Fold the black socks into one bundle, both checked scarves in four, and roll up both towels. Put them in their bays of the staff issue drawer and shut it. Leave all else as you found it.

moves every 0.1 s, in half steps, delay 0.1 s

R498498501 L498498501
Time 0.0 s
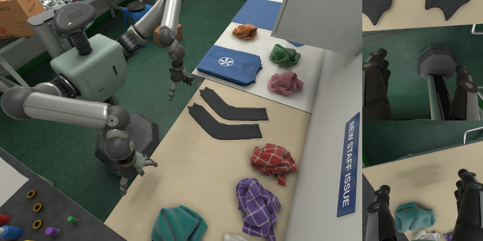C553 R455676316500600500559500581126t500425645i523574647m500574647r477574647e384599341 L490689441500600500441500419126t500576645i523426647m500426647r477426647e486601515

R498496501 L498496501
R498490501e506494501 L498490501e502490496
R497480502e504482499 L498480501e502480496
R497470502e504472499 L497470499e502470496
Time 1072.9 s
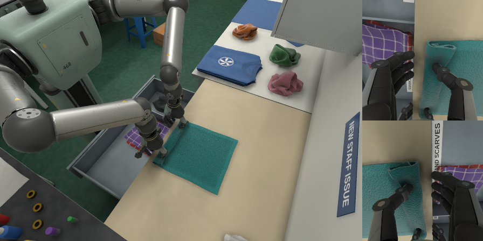C553 R466696351500600503412499547035t500472645i523525646m500525647r477524647e415586309 L486695387498600498588501453035t500528645i523476646m500475647r477476647e491584452

R481506508t500503500 L482506512
R481506508 L483506511t500497500
R481506510t500504499 L483506511t500496500
R482506509t500505499 L483506511
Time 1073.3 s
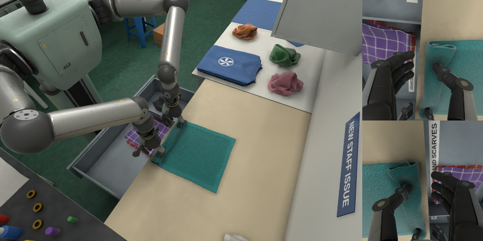C553 R463696353500600503412499547036t500471646i523525646m500525647r477524647e414586308 L483695389498600498588501453035t500528645i523476646m500475647r477476647e491584453

R482506509 L482506512t500495499
R481504508t500505499 L482506512
R481504508t500505499 L482506509t500495499
R481504508t500505499 L482506509
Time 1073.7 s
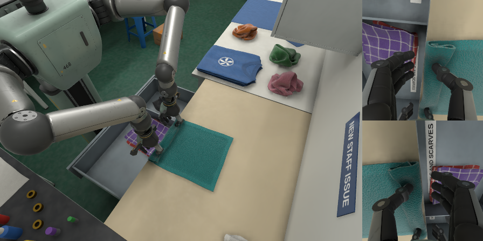C553 R460696354500600503412499547034t500473645i523525646m500525647r477524647e414586308 L481695390498600498588501453034t500527645i523476646m500475647r477476647e491584454

R482504509 L483506511t500495500
R482504509501500502500t500504500 L483506511
R484504508t500504500 L483506511
L487506509
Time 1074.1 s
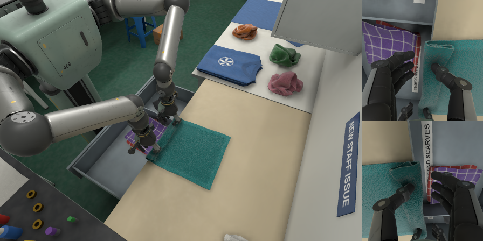C553 R458696356500600503412499547032t500475645i523525646m500525647r477524647e413586307 L478695391498600498588501453032t500525645i523476646m500475647r477476647e492584454

R492504502t500503500
Rt500502500 Lt500498500
hold
R494504501500500500500t500501500 L494506506500502500500
R492506502496500493500 L494508506496500493500t500499500
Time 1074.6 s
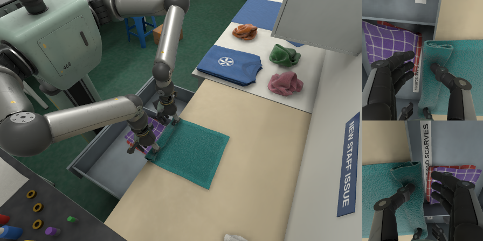C553 R457696356500600503412499547031t500476645i523525646m500525647r477524647e413586307 L478695392498600498588501453031t500524645i523476646m500475647r477476647e492584455

R491508505492500484500t500501500 L492510506492500486500i500499500
R491508505490500481500t500499500 L490512507490500481500t500500499
R491508505489500479500r500501500 L490512507489500479500t500501500r500499500
R493510504489500479500t500499500 L491512505490500481500i500499500
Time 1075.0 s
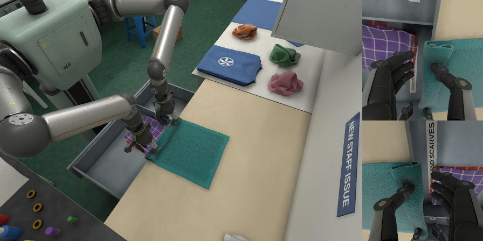C553 R456697356513599497413513547032t500475645i523525646m500525647r477524647e412587306 L477696392511599491588486454032t500525644i523476646m500475647r477476647e492584456

R493510504490502481500t500498500i500501500m500501500 L493510504490500481500t500501500i500499500m500499500r500498500
R493508504490502481500r500501500 L494510506491500480500i500499500r500499500
R495508503490500481500 L494512506491500480500t500501501
R496508502490500481500 L495512503490500481500
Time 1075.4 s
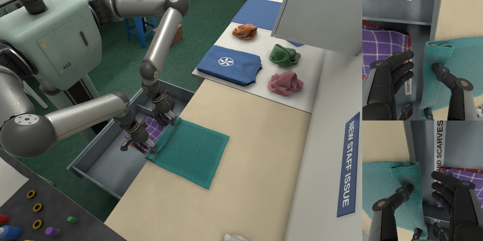C553 R456698357528595489416530546034t500473645i523525646m500526647r477525647e413588307 L476698393526595483584470455034t500527644i523475647m500475647r477474647e492586455

R496508502487500480500t500499501 L497512504490498481500
R496508502487500480500 L499512503490498481500
R498508501489502479500e525514525 L499512503490500478500e491518466
R499508503489502479500 L499512503490500478500t500501501e490522464
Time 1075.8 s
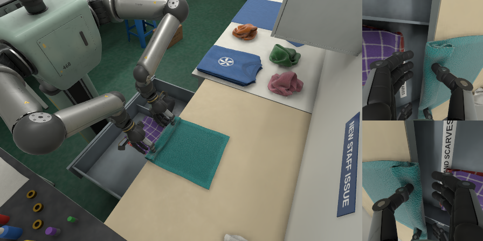C553 R455700357542589480422546543035t500473645i523525646m500526647r477526647e416591310 L476699393540588476579453460034t500526645i523475647m500475647r477474647e491589451

R499506503489500479500t500501500i500499500m500497500r500498500 L499510503490500481500t500499501i500502500m500502500r500502500e492532477
R501504502492500484500t500502500m500498500r500499500 L500508500492500486500t500498500i500501500e495534487
R502502499494500489500t500507498i500497499m500496499r500497499 L502506499494500489500t500494498i500503499m500504499r500504499e496524488
R502500499495500491500t500503500i500498500m500497500r500497500 L504504498495500491500t500500501i500502500m500503500r500503500
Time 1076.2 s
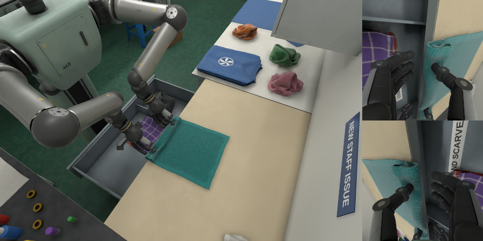C553 R456701356553581474430559540032t500474645i523525646m500524647r477525647e421595316 L476700393551580470571441463032t500526645i523476646m500476647r477476647e490594445

R500502500495500491500t500502499i500499500m500498499r500499500 L502504499495498491500t500498500
R500500500494500489500t500509497i500496499m500495498r500495499 L503504501495498491500t500491498i500505499m500505499r500505499
R501500502494500489500t500502500i500498500m500497500r500498500 L502502499497500490500t500499501i500502500m500502500r500502500
R501498502t500503501i500496501m500497501r500496501 L502502499499500494500t500502501i500504500m500504500r500504500
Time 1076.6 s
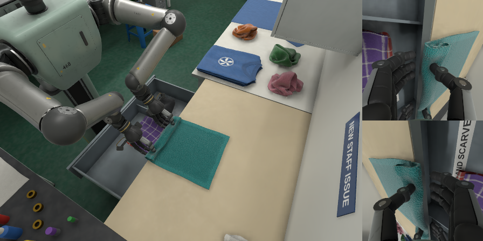C553 R457701356559575471435566537024t500478644i523522646m500520645r477521646e424598320 L477700392557575467567434466024t500522644i523479646m500480646r477480646e488597442

R500496500t500502501i500497501m500498501r500497501 L500500500i500503501m500504501r500504501
R502496499t500503501i500496500m500496500r500496500 L502498499501500502500i500504500m500504500r500504500
R502496499501500502500t500504501i500495500m500495500r500494500 L502498499i500504500m500505500r500505500
R502496499t500504500i500495500m500495500r500494500 L503496501501500502500i500505500m500504500r500504500
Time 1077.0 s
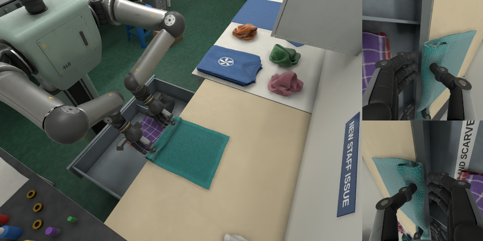C553 R457700356560574471435567537018t500480645i523518647m500517646r477517647e425599321 L478699392558574467566433466022t500523644i523482646m500484647r477484647e488598440

R502494499501500502500t500505500i500495500m500495500r500495500 L502496499502500504500m500505500r500505500
R502494499502500504500t500505500i500495500m500495500r500495500 L502496499502500504500i500504500m500504500r500504500
R502496499502500504500t500505500i500495500 L502494499502500504500t500498500i500501500m500502500r500502500
Rt500503499i500499499m500497499r500498499 Lt500488497i500505498m500506498r500505498
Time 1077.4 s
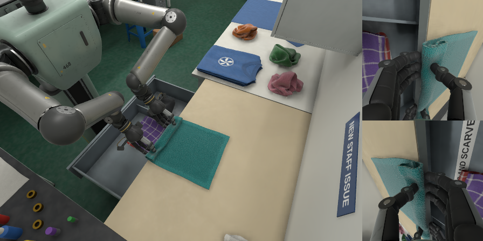C553 R458699355558576471434565538012t500484645i523513647m500513647r477511647e423596319 L479699392556576468568435465018t500524645i523487646m500489647r477489647e489596442

R499498503t500512495i500494498m500492497r500493497 Lt500479492i500510496m500510495r500510495
Rt500519491i500491496m500488495r500490496 Lt500476490i500512495m500512495r500512495
Rt500518492i500492497 Lm500511495r500510496
Rt500515493m500489496r500495498 Li500506498m500511496
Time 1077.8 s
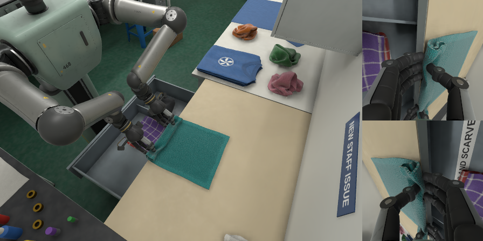C553 R458699355558576472434565538006t500488644i523507645m500512647r477506645e423596319 L479698391556576468568436465006t500516642i523495643m500492645r477496644e489595443

Rt500520490i500493497m500486494r500493497 Lt500482492
Rr500492496 Li500505499
Ri500493497m500485494 Lm500512496
Rt500520489 Li500505498r500507497
hold
Lt500481491m500512495
Li500505498
R496498500 L496498502500500500500
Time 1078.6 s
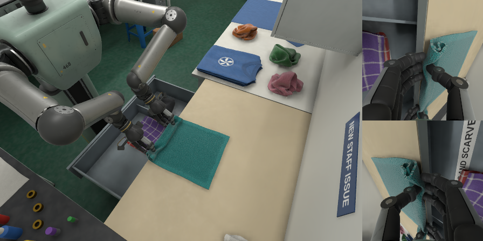C553 R458699355558576472434565538005t500489643i523505644m500512647r477505644e423596319 L479698391556576468568435465006t500516643i523497644m500493646r477497644e489595443

R497494499 L496494502499500498500
R498490501499500498500 L496490502
R498488501498500496500 L498488501498500496500r500507497
R498488501498500496500 L498488501
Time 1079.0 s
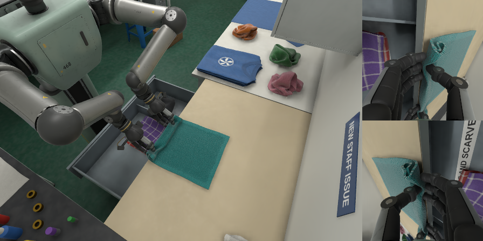C553 R458698355559576472434565538005t500490643i523505644m500512647r477505644e423595319 L479697391556576467568435465005t500515643i523498643m500492646r477497644e489595443

R498488501498500496500t500519490 L498490501498500496500m500513495
R499488498499500503500 L500488500502498504500
R501490497504500512500 L503490501507498512500
R504490495508500516500 L504490500508500516500
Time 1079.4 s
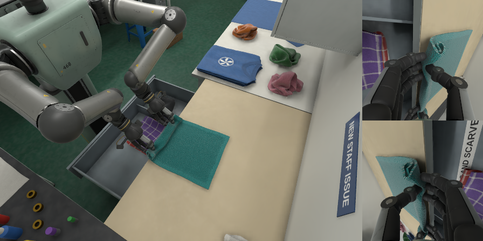C553 R459695355559575471434566537005t500490643i523504644m500512647r477505644e423594319 L479695391557576467567435466005t500514643i523498643m500492646r477498644e489593442

R503490496509500518500 L504490498509502518500t500482492i500505498
R504490495510500519500 L504488498509502518500
R504490495510500519500 L504490498509500518500r500508497
R504490495509500518500 L505492497510500519500m500515494
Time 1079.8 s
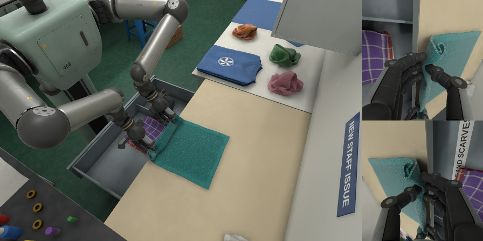C553 R460694354549584476426554541005t500490643i523504644m500513647r477505645e418589312 L480693391547584473575446461005t500514643i523498644m500491647r477497644e491588451

R504490495509500518500 L508492498510500519500t500482491r500509496e503480523
R505492497511500517500 L506492499509500518500
R504492495512500518500 L506492499509500518500i500506497
R505494493510498519500 L506492499510500519500
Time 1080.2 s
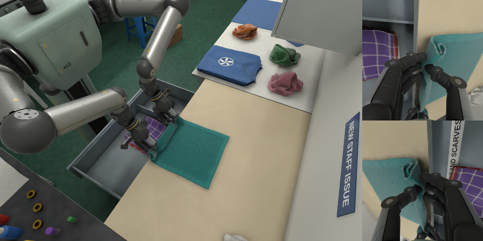C553 R461692354537591483420541544005t500491643i523505644m500513647r477505645e413586308 L481692390535591479581459458005t500513643i523498644m500491647r477497645e492584455

R506494494510498519500 L506492499511500521500
R504494495511500521500 L506494499511500521500m500516493
R504494495511500521500e497488499 L508494498511500521500
R506494494511500521500 L508494498511500521500
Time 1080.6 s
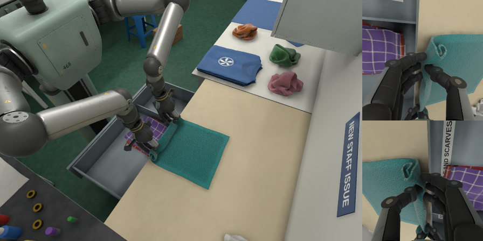C553 R462691353523597491415525546004t500491643i523505644m500513648r477506645e411584305 L482691389521597486586475455005t500513642i523498644m500490648r477497645e492583457

R503494494511500521500 L506494499510500519500
R503494494511500521500r500491496 L506494499510500519500
R505496493510500522500 L508494498511500521500t500483492
R506496494510500522500 L509496500511500521500
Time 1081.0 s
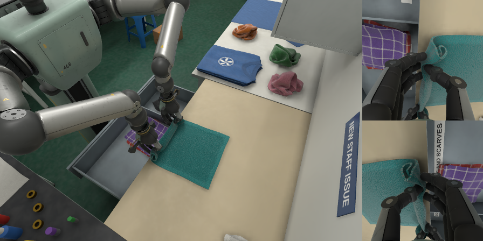C553 R463690353508600499412508547004t500491642i523505644m500513648r477506645e412583306 L483690388506600494588492453004t500512642i523498644m500490648r477497645e492583457

R504496495511500521500 L509498500511500521500
R503498494511500521500 L506498499511500521500r500510495
R503500494510500519500 L506496499510500519500
R501500497508500514500 L504498500508500514500
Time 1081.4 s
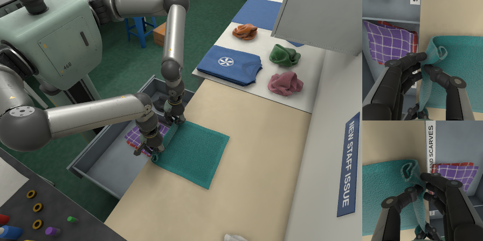C553 R465689352493599508412490547004t500492642i523505644m500514648r477506645e415584309 L485689388490599502587510452004t500511642i523498644m500490648r477496646e491584453

R499498498
R497498499 Lm500518492
L498498505
hold
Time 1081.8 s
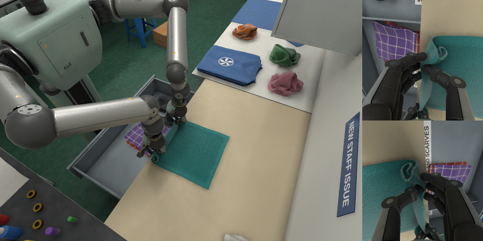C553 R465689352486598511413483546004t500492642i523505644m500514648r477506645e416584311 L486689387483598505586517453004t500511642i523498644m500489648r477496646e491584450

R498502496501500506500 L502502504505500504500
R500504496505500513500 L505504502508500511500
R502506495508500516500 L507506501510500515500
R502506495508500516500 L507506501508500516500
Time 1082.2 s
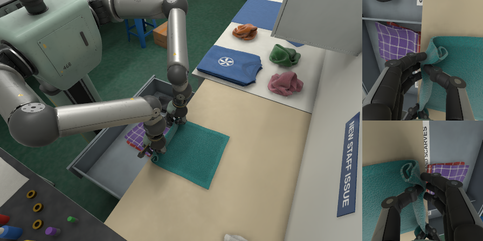C553 R466690351482598513414478546004t500492642i523505644m500514648r477506645e418585313 L486689387479598508585522453004t500511642i523498644m500489648r477496646e490585448

R502506495508500519500 L504506500508500516500
R503506496508498519500 L504504500510500515500
R503506496508500514500 L507504501509498513500
R502504495506500511500 L507502501507498512500
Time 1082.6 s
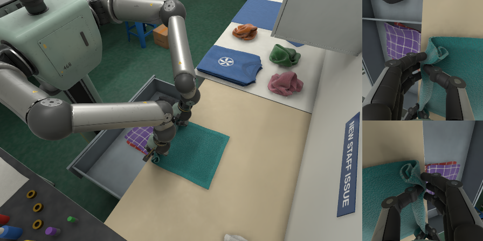C553 R467691351470594519417465543004t500492642i523505644m500514648r477506645e423588319 L487690387468594514582535454004t500511642i523498644m500489648r477496646e488588440

R502504495504500512500 L506504499506500511500e480512454
R504504495504500512500e531510549 L506504499506500508500
R504506495506500511500 L509504500506500508500e472510447
R506504494505500509500 L509502500506500511500e470510444
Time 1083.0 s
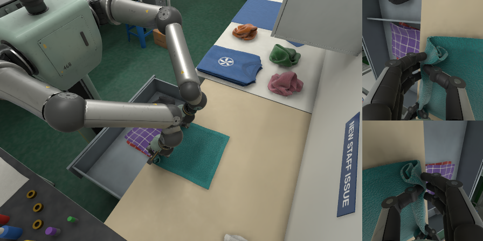C553 R468692350463590523420456541004t500492642i523505644m500514648r477506645e428590327 L489691386461590518579543456004t500510641i523498644m500489648r477496646e484590431

R504502495503500505500e518510538 L506500499e477512460
hold
R496498497498500501500
hold
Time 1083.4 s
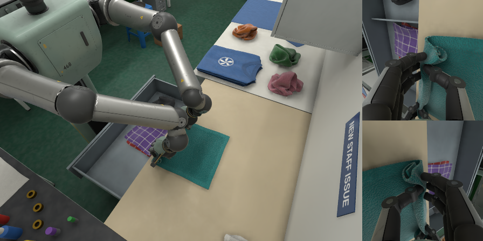C553 R470692349459588525422452540003t500493642i523506644m500514648r477506645e431591333 L490691385456588521576548457004t500510641i523499644m500489648r477496646e480591425

hold
R499502498 L504500503
R503504496499500498500 L507502501
R504504495 L507504501501500497500
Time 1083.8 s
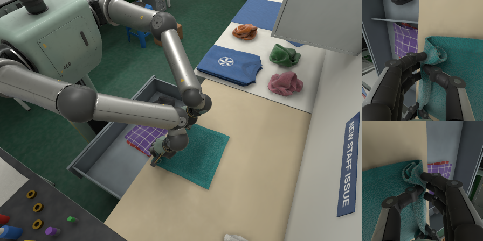C553 R470692349459588525422452540003t500493642i523506644m500514648r477506645e431592334 L490692385456588521576548457004t500510641i523499644m500489648r477496646e480591424

R504504495498500496500 L505504502500500496500
R504504495 L506504503498498496500
R504504495496502497500 L506504503498498496500
R503504496495502496500 L506504503499500494500
